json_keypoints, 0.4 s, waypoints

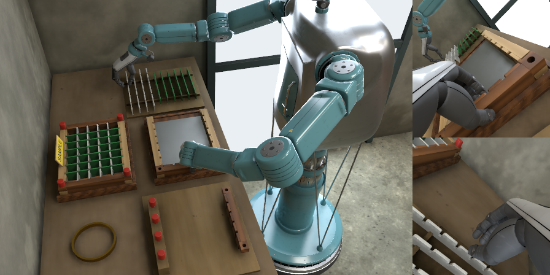R 696 -302 71, 0 0 -100, 99 13 0, 12, tips 15 33 124, 21 60 125, 4 60 125. L 466 154 52, 2 -13 -99, -12 99 -13, 19, tips 15 -30 124, 21 -64 126, 4 -64 125. Base. Camera 506 1092 1065, -7 -72 -69, -100 10 0
{"right": {"points": [696.1, -302.3, 190.8, 680.2, -304.2, 70.8, 711.7, -300.1, 70.8], "thumb": [14.8, 33.3, 124.1], "index": [21.4, 59.9, 125.1], "middle": [4.2, 60.3, 125.3]}, "left": {"points": [463.5, 169.4, 171.2, 464.2, 173.5, 49.7, 468.7, 135.2, 54.6], "thumb": [15.2, -30.2, 124.1], "index": [21.3, -63.9, 125.6], "middle": [3.7, -64.3, 124.9]}, "base": [0.0, 0.0, 0.000]}

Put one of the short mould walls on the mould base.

{"right": {"points": [696.0, -302.5, 190.8, 679.8, -304.4, 70.8, 711.8, -300.3, 70.8], "thumb": [14.7, 32.4, 124.4], "index": [21.5, 60.1, 125.2], "middle": [4.2, 60.5, 125.4]}, "left": {"points": [466.0, 151.4, 169.4, 465.9, 162.6, 49.3, 468.7, 138.9, 49.5], "thumb": [16.1, -46.0, 119.2], "index": [20.8, -52.2, 121.5], "middle": [4.0, -58.0, 123.0]}}
